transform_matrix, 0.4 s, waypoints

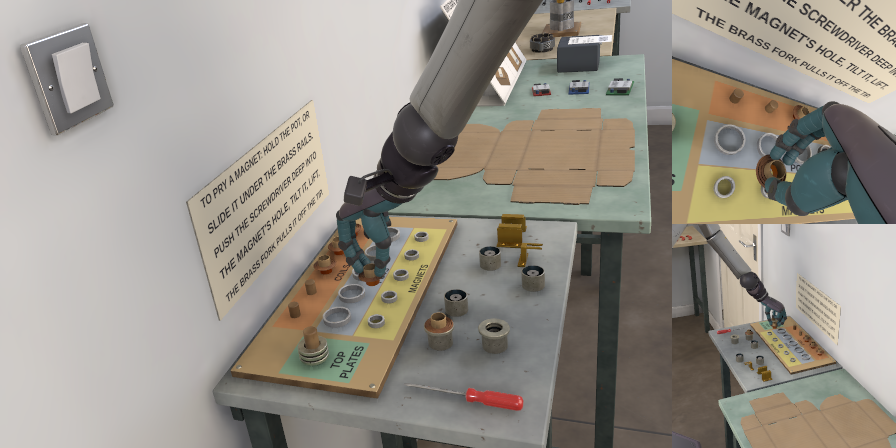R 630 49 76, -1 0 -100, 95 -31 -1, 19, tips 15 29 125, 23 62 126, 6 65 126, -10 42 57, -22 41 52. Base. Camera 242 772 554, 46 -77 -44, -88 -44 -15
matrix: 0.314 0.949 -0.008 0.630 0.949 -0.314 -0.001 0.049 -0.004 -0.007 -1.000 0.076; gripper: 0.019; thumb: 0.015 0.029 0.125; index: 0.023 0.062 0.126; middle: 0.006 0.065 0.126; ring: -0.010 0.042 0.057; little: -0.022 0.041 0.052
base: 0.000 0.000 0.000

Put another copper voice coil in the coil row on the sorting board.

matrix: 0.543 0.840 -0.008 0.738 0.840 -0.543 -0.001 0.034 -0.006 -0.006 -1.000 0.074; gripper: 0.004; thumb: 0.016 0.037 0.123; index: 0.023 0.059 0.125; middle: 0.006 0.059 0.124; ring: -0.010 0.043 0.057; little: -0.021 0.041 0.052
